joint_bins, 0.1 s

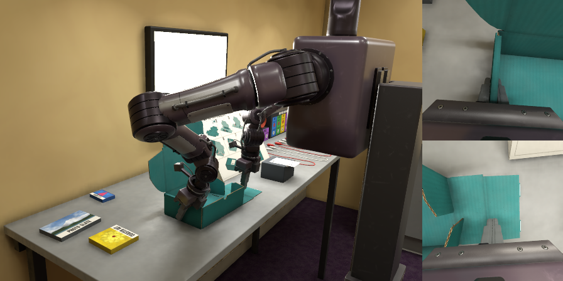R joints 80 46 -114 106 -57 -23 145, 428 -198 953, 15 -1 -99, 1 -100 1, 0. L joints 70 39 -111 106 -43 -48 144, 457 128 940, 47 1 -88, 1 -100 -1, 10. Torso joints 915. Base. Camera -257 914 1474, 59 -77 -25, -79 -61 3

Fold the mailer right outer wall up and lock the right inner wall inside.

125 118 131 127 124 125 138 11 128 128 128 128 128 128 128 20 128 128 128 128
